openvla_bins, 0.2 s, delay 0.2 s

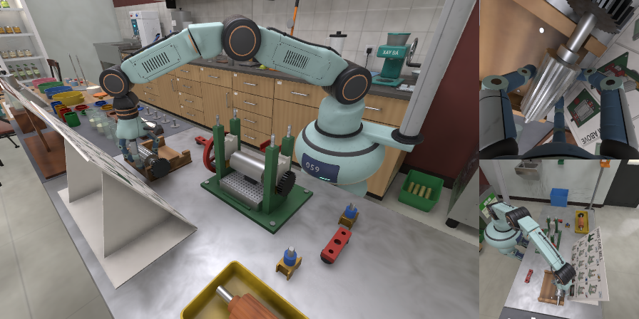R -325 -1 745, 2 85 52, -69 39 -61, 63, tips 0 -48 147, 30 18 147, -30 18 147. Base. Camera 424, -1 -85 -52

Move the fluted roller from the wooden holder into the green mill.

128 122 124 128 128 128 38 128 137 122 120 123 120 135 124 120 128 128 128
